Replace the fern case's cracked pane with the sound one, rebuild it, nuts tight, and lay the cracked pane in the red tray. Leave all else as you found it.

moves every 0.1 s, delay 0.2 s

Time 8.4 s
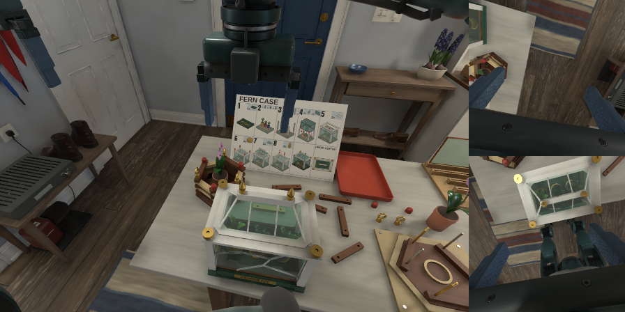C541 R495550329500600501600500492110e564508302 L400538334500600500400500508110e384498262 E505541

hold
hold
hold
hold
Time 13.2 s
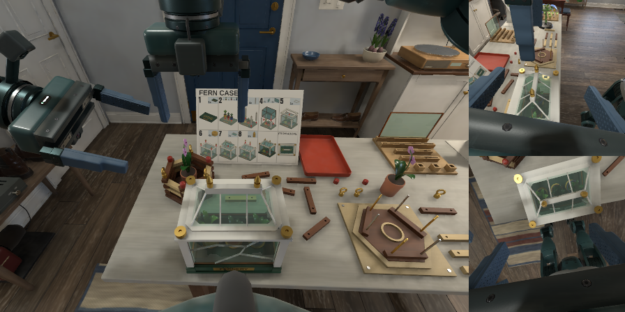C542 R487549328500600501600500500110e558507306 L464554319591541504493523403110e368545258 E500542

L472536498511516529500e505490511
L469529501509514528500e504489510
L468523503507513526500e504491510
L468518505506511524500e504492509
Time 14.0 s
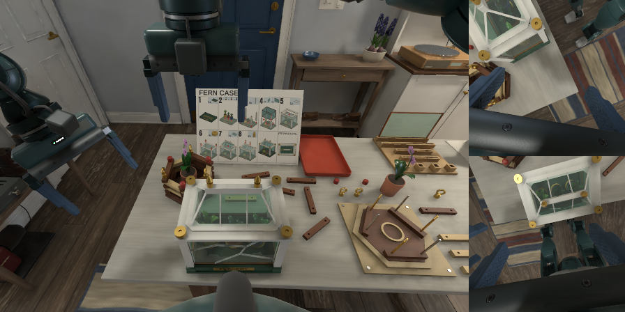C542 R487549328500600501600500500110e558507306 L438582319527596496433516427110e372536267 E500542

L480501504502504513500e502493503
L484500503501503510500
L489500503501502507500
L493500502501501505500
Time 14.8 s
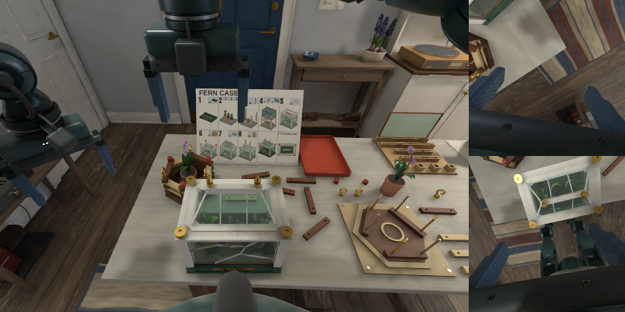C542 R487549328500600501600500500110e558507306 L426583322500600500425500434110e373533269 E500542

R509504499500512500460
R520508499500526500460 L501499500500500500460
R529511498500537500460 L509498501500497500460
R535513497500544500460 L518497503500494500460
R538514497500548500460 L528495504500491500460
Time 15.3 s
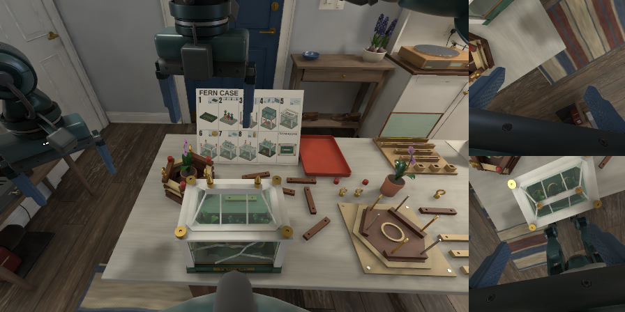C542 R493552328500600501597500474097e566507306 L427583322500600500426500433100e374533270 E500542

R538515497499550500460 L536494505501489501460
R538515497499550500466e533495486 L541493505501488501466
R538514497500549500500 L542493505500487500500e524486529
R537514497500549500500 L542492506500486500500e528485529
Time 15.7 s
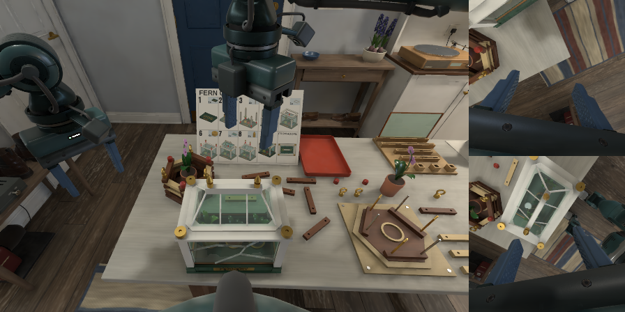C542 R509558326500600500555501416061e582506301 L440580323500600500436500423064e381530281 E500542

R537515497500550499500 L543492506500486500500e530487528
R538515498499550499500 L543492506501486500500
R538514497499549500500 L543493505501486500500
R537514497500549500500 L544493505501487500500
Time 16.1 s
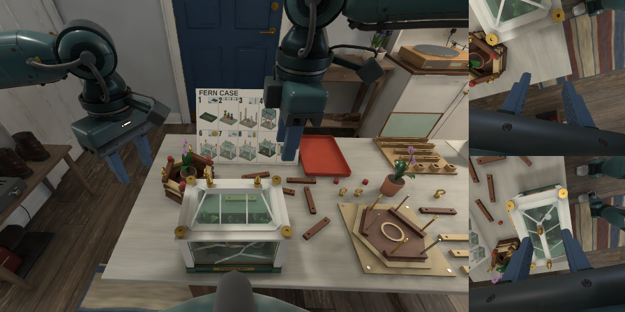C542 R526565325500600501482501402040e596505293 L459577326500600500453500412044e393523293 E500542

R537515497500550499500e524501480 L544492505500487500500
R538515497500550499500e523501479 L543492506500486500500
R538514497500549499500e523504479 L542493506501486500500
R537515497500549499500e524513481 L540495505501487500500
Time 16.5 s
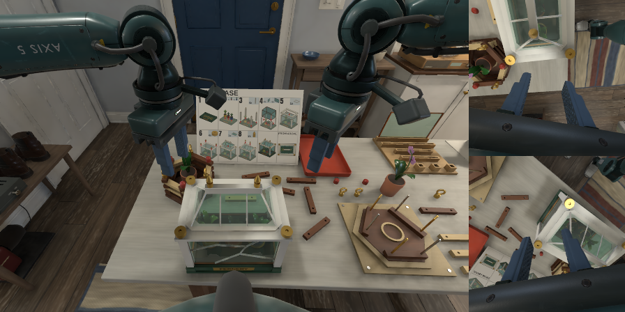C542 R542571324500600500420500440040e607506285 L478574328500600500473500404044e410519303 E500542

R537515497500550499500e525519481 L537498504501488500500
R537515497500549499500e526525481 L529504504501488500500
R536514497500547499500e523524481 L519510503501490500500
R530512498500540499500e519524484 L509511501500494500500
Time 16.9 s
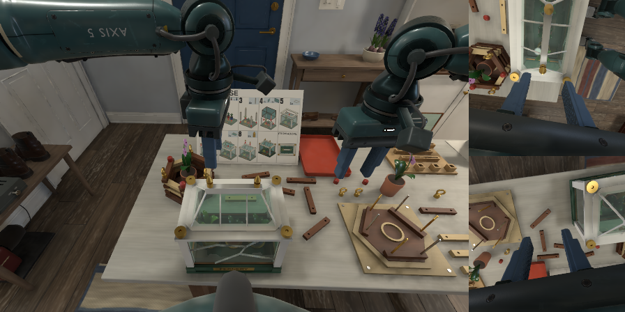C542 R557577323500600500400500502040e616511278 L493572330500600500490500401044e422517307 E500542

R523509499499531499500 L502508500
R513505499499517500500
R504501500500505500500 L499501500
hold
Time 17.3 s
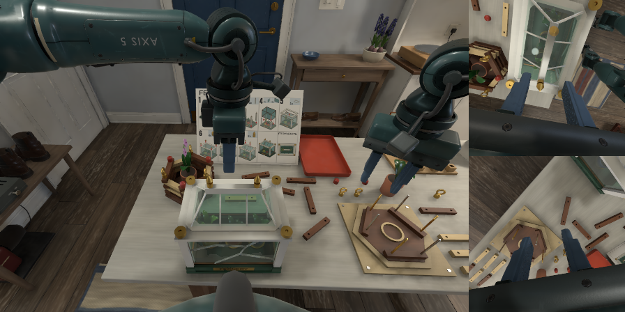C542 R570582323500600500419500559040e624521271 L499576330499600500500500400044e427518309 E500542

hold
L502508502
L505518503500500500496
L505529503
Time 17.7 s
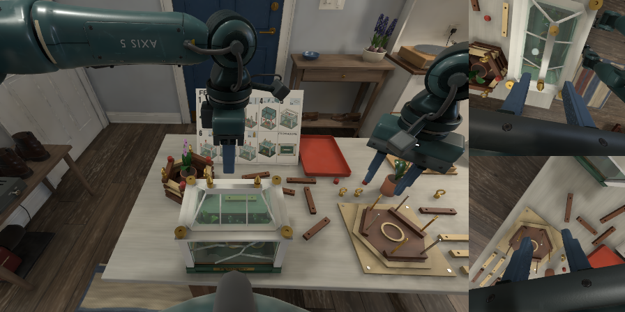C542 R571583323500600500422500562040e625522270 L499576330500600500500500400044e427518309 E500542

L505537502
L503536501
L501530501e502511503
L500522500
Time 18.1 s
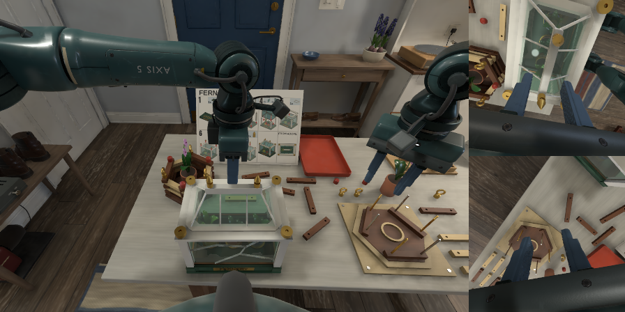C542 R571583323500600500422500562040e625522270 L501588332500600500500500400040e429524311 E500542

L500516499
L499509500
hold
L500500500
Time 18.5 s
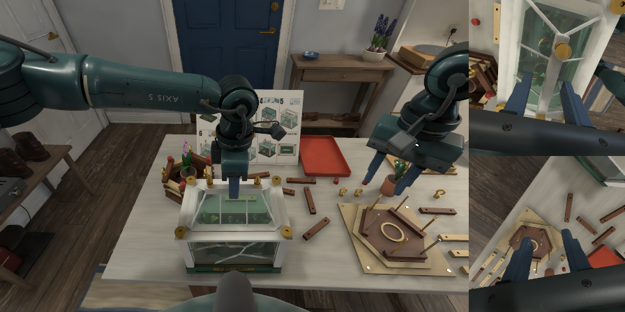C542 R571583323500600500422500562040e625522270 L501598332500600500500500400040e430529312 E500542

L500500500500501500494
hold
hold
L500500500500500500494
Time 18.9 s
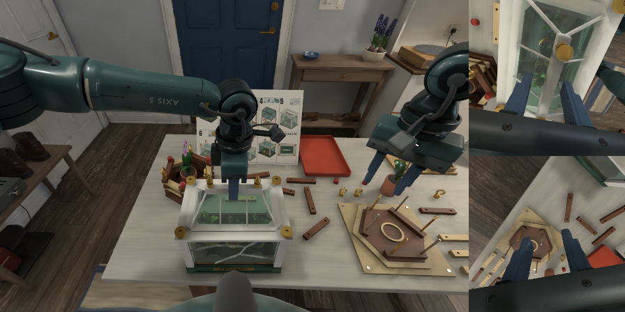C542 R571583323500600500422500562040e625522270 L501599332500600500499500400040e430529312 E500542

hold
L501500500500500500494
hold
L500500500500500500494
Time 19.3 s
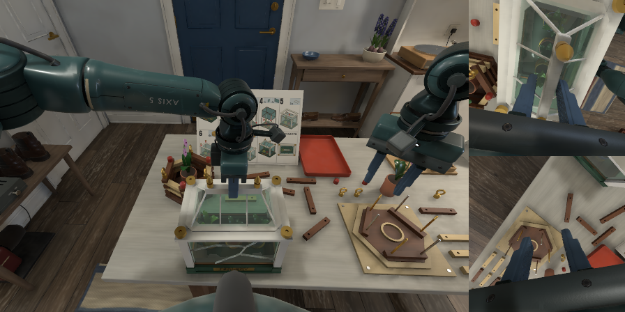C542 R571583323500600500422500562040e625522270 L501599332500600500499500400028e430529312 E500542

hold
L500500501501499500494
hold
L500500502500500500495
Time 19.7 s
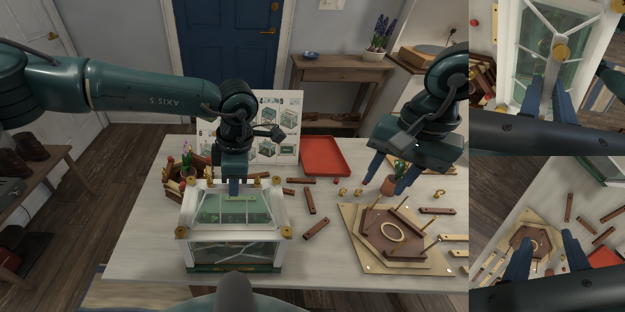C542 R571583323500600500422500562040e625522271 L501599332500600500499500400016e430529312 E500542

hold
L500500502500500500495
hold
hold
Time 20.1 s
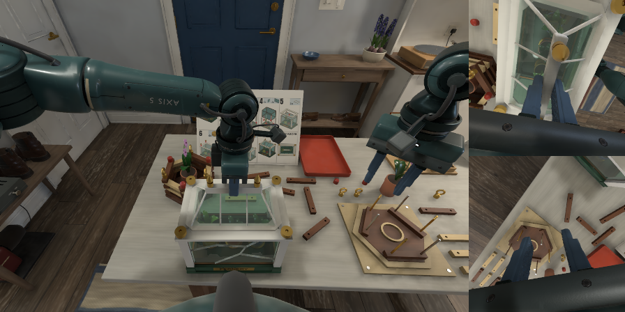C542 R571583323500600500422500562040e625522270 L501599332500600500500500400014e430529312 E500542

L500490502
L498479502500498500500
L492469502501485500500
L482467500501471500500
L467476500501463500500
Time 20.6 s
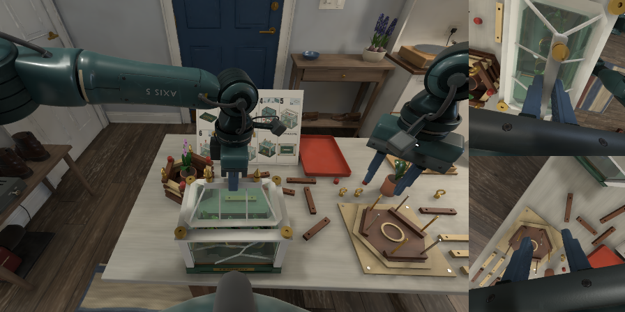C542 R571583323500600500422500562040e625522270 L500594332500600500504500400014e429527311 E500542

L453490501500461500500
L447498501500461501500
L447498501500461501500e459494479
L448498500500461501500e460495476
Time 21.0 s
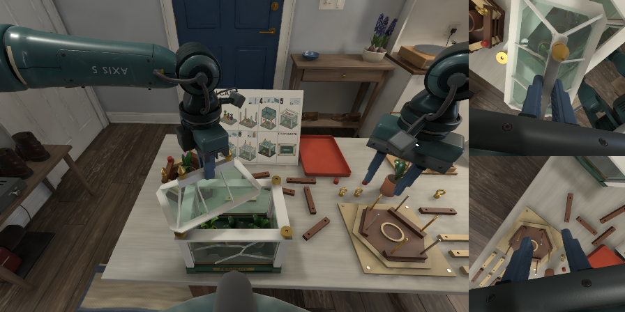C542 R571583323500600500422500562040e625522270 L484586332500600500556500417014e416521306 E500542

L448499500500461501500e463498475
L449505500500462501500e465503475
L452513501500464501500e470508478
L464528500500473501500e479513486
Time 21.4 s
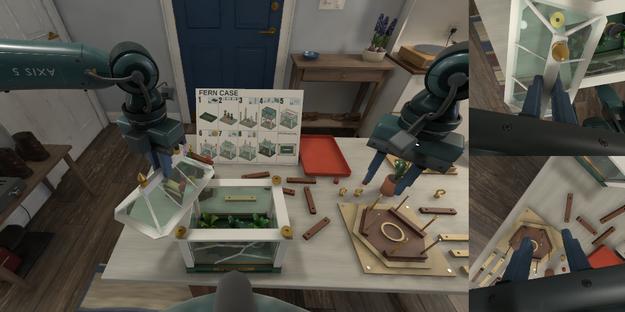C542 R571583323500600500422500562040e625522270 L461586333500600500593500464014e399520296 E500542

L477541500500483501500e489516495
L488548499500491501500
L496550499
L500551499
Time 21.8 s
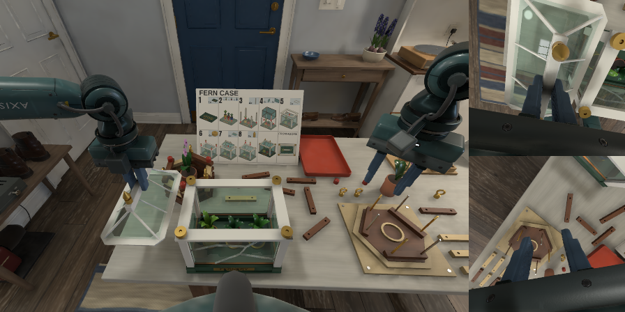C542 R571583323500600500422500562040e625522270 L447601333500600500600500500014e389525290 E500542

L500551499
L500551500e509521511
L500549500
L500541499
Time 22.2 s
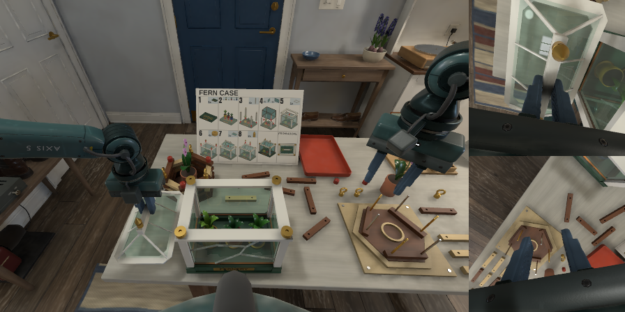C542 R571583323500600500422500562040e625522270 L447627333500600500600500501014e392538295 E500542

L500532499
L500522500
L500514500
L500506500
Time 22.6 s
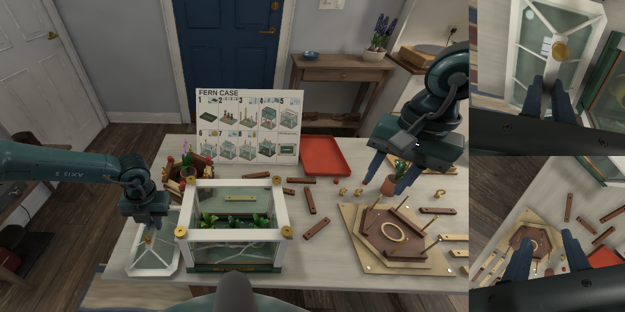C542 R571583323500600500422500562040e625522270 L447643333500600500600500501014e395546298 E500542

L500501500
L500501500500500501500
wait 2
L500502499500500501526
hold
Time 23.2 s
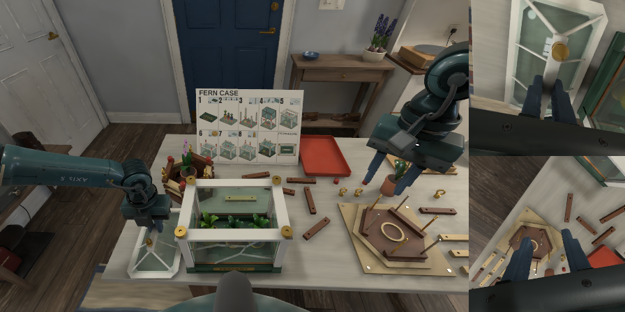C542 R571583323500600500422500562040e625522270 L447644333501600500600499501014e395547298 E500542

R500500500 L500502500
hold
hold
hold
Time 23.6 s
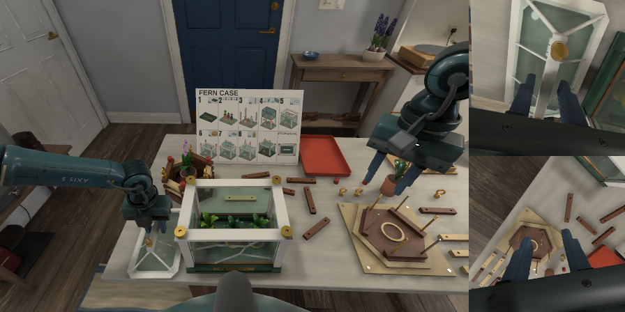C542 R571583323500600500422500562040e625522270 L447645333500600500600500501040e396547298 E500542

R498501502500502500494 L500494500
R494503504500505500500 L500484500
R490504506500507500500 L501477500500508500494
R489504507500508500500 L501474500500523499500e496483496
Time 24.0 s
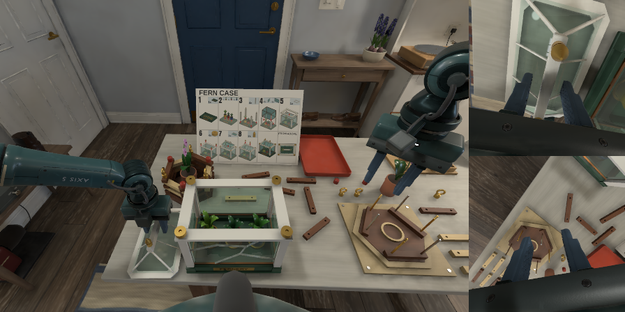C542 R570583323500600500423500564034e624521272 L447643333500600500600500500040e395546298 E500542

R487505509500510500500 L502474499499536499500
R483507512500512500500 L502474499499546499500
R480508514500514499500 L503476498499551499500
R479508514501515500500 L504478497499552499500e498487497
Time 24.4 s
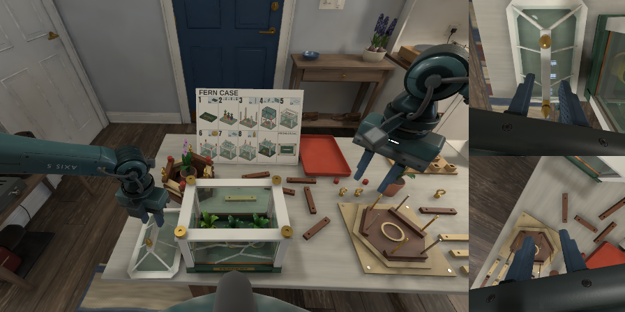C542 R565585327500600500433500574034e619519278 L447632333500600500592500461034e393539296 E500542

R480508514501515500500 L507478495499552499500e501487499
R480508514500515500500 L508479494499553499500e501489499
R479508514500515500500 L509480494499553499500
R479509514500515500500 L510481493499552499500
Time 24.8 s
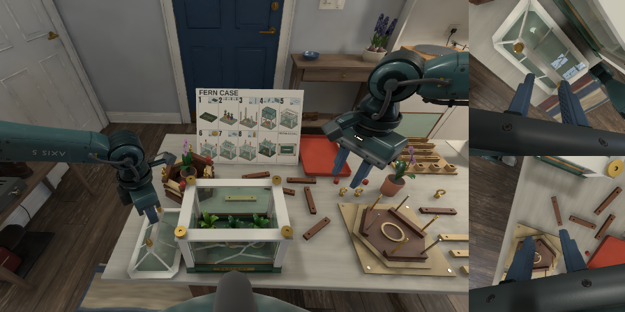C542 R556589333500600500451500587034e611517288 L449622331500600501537501407034e392533295 E500542

R480509514500515500500 L512482492499552499500
R480508514501516500500 L514484490499553499500e505490502
R479508514501516500500 L515484489499553499500
R479508514500515500500 L515485488499552499500
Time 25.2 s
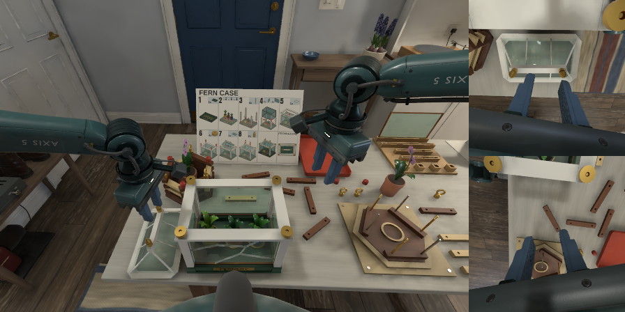C542 R548592338500600499470501595034e604517294 L453614328500600501469501405034e392531294 E500542

R479508514500515500500 L517486487499552499500
R479509515500515500500 L518487487499553499500
R482510513501514500500 L518487487499553500500e510493506
R486510510501513500500 L519487486499552500500e512492507
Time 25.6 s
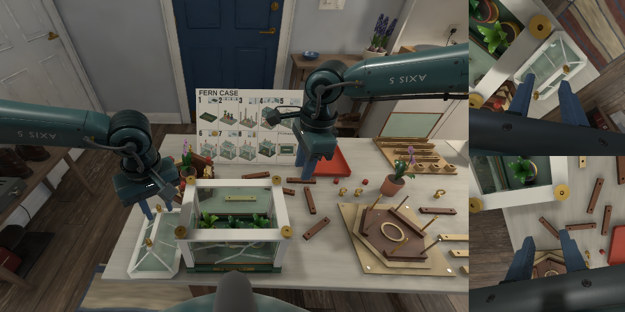C542 R539596345500600500494500600034e595518301 L460608323501600501410501456034e394528295 E500542

R490511507500513500500 L518488486499552499500e511494506
R491513506500512500500 L517490487499552499500e510497506
R494512505500509500500 L514496490499552499500e509500506
R497509502500505500500 L510505492499552499500e507504506
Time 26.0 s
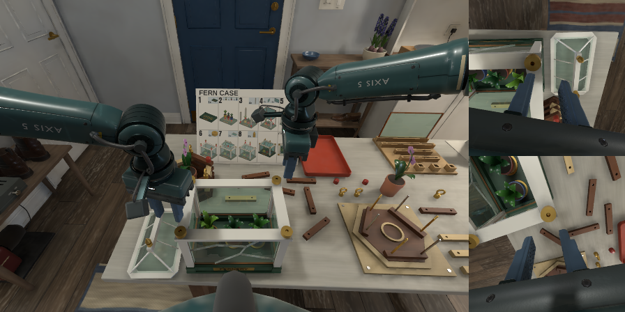C542 R531601350500600500517500599034e586521307 L469602316500600500410500543034e399525299 E500542

R499506501501503500500 L506509496499541499500e505506505
R499504500 L503509498499523500500
R500503499 L500507499500510500500
hold
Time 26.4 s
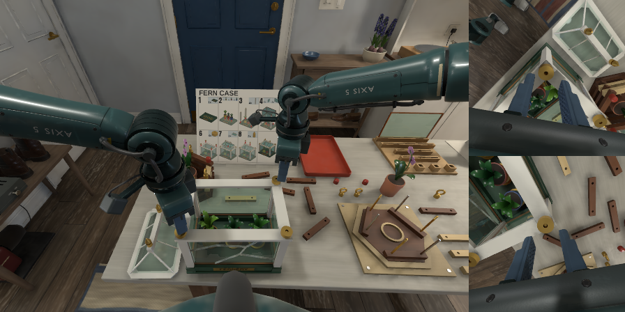C542 R530605351500600500524500597034e585522307 L473603313500600500453500588034e401527300 E500542

R500500500
L500500500
hold
R498503501500502500500 L500504500500501500500
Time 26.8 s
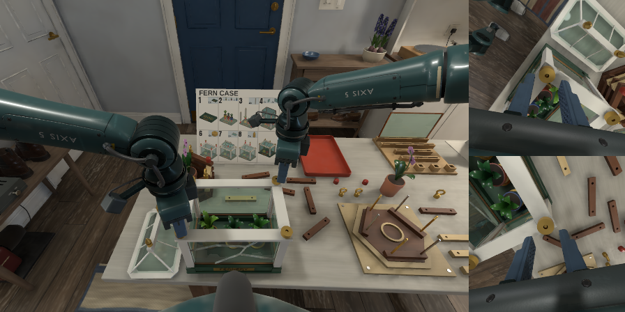C542 R530605351500600500525500597034e585522307 L473605313500600500461500592034e402528301 E500542

R494509502500506500500 L499511500500503500500
R493514502500508500500 L499516500500505500500
R495517501500508500500 L499518500500505500500
R499513501500506500500 L499513500500504500500
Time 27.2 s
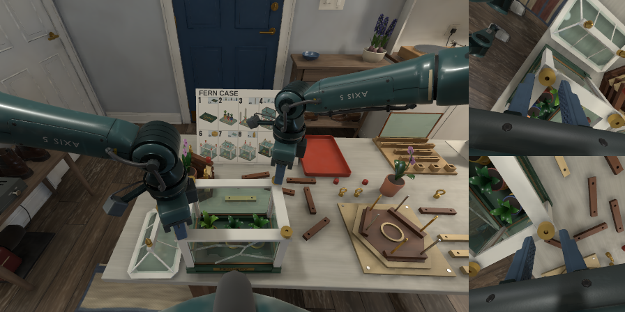C542 R528608351500600500530500595034e583523308 L473608313500600500464500593034e402529301 E500542

R500506500 L500506500
hold
L500500499
R500500500500500500492 L499500499500500500492
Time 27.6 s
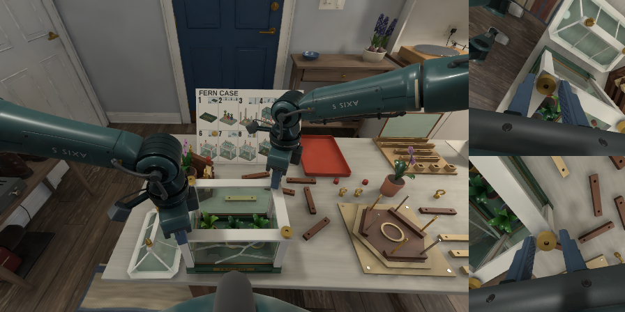C542 R528612351500600500537500593034e581526310 L472613313500600500468500595034e402532302 E500542

hold
L500500500
R500500500500500500492 L500500500500500500492
hold
